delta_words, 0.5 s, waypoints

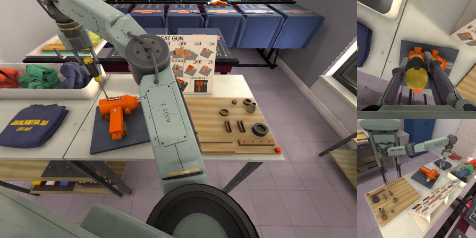R -351 307 525, -2 100 5, 91 -1 42, 30. Base. Head 20 50. Camera 536, 0 77 64, 100 0 0

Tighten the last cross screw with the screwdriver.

R right 5 near 2 cw 66 tipright 1 close 8 B500500500
